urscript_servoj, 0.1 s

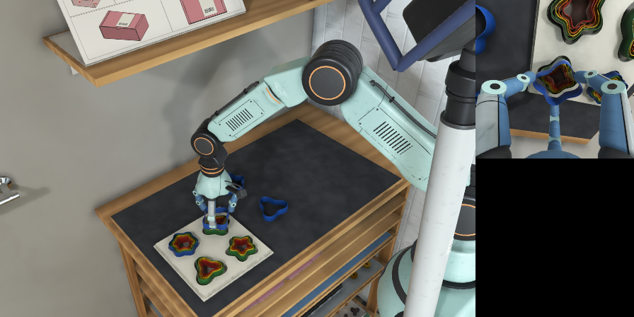R joints -28 41 89 -3 46 -44, 491 265 928, 0 0 -100, 27 96 0, 70, tips 0 -42 146, 38 21 146, -38 21 147. Torso joints 312. Base. Camera -255 777 1823, 61 -49 -62, -64 -77 -3
servoj([-0.4873, 0.7233, 1.5495, -0.0535, 0.7964, -0.7699])
rq_move(130)
set_thumb([0.000, -0.042, 0.146])
set_index([0.038, 0.021, 0.146])
set_middle([-0.038, 0.021, 0.147])
set_torso([0.312])
set_base([0.000, 0.000, 0.0000])

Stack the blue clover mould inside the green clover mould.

servoj([-0.4880, 0.7237, 1.5485, -0.0535, 0.7969, -0.7651])
rq_move(156)
set_thumb([0.000, -0.039, 0.146])
set_index([0.033, 0.019, 0.146])
set_middle([-0.033, 0.018, 0.146])
